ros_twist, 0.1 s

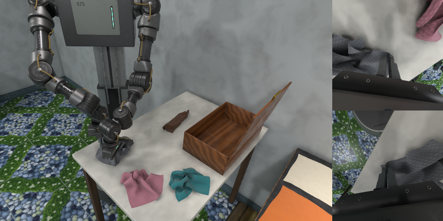R 403 -1 14, 0 0 -100, 0 100 0, 5. L 532 77 14, 1 0 -100, 95 -32 1, 8. Base. Camera 1259 246 822, -82 8 -57, 7 100 4

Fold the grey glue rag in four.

right_twist: {linear: {x: 0.000, y: -0.004, z: 0.000}, angular: {x: 0.00, y: 0.00, z: 0.00}}
right_gripper: {position: 0.006}
left_twist: {linear: {x: 0.000, y: 0.000, z: 0.000}, angular: {x: 0.00, y: 0.00, z: 0.00}}
left_gripper: {position: 0.005}
cmd_vel: {linear: {x: 0.000, y: 0.000}, angular: {z: 0.00}}
